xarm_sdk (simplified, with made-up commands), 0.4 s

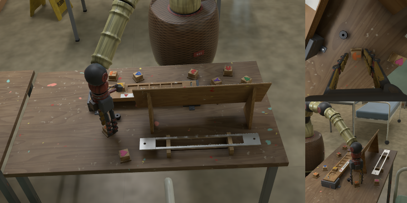R 543 -578 42, 0 0 -100, 95 30 -1, 55. Base. Camera 1591 -682 1160, -69 20 -70, 34 94 -7
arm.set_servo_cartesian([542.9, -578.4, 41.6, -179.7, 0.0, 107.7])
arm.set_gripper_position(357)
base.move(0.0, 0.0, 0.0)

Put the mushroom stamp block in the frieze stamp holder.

arm.set_servo_cartesian([542.2, -578.2, 37.5, -179.8, -0.1, 107.7])
arm.set_gripper_position(262)
base.move(0.1, -0.2, 0.0)
